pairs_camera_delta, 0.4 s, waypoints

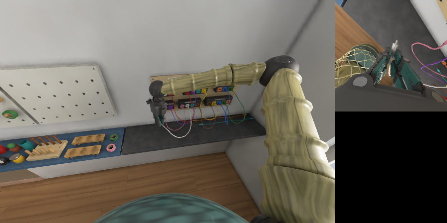R -52 63 704, -2 75 66, 78 -40 48, 11. Base. Camera 1437, 0 -76 -65

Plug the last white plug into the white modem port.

position x=+45 y=-120 z=-47 rotation rx=+0.2 ry=+19.2 rz=+16.3 grip=-11 | base forward=+0 left=+0 turn_left=+0.0
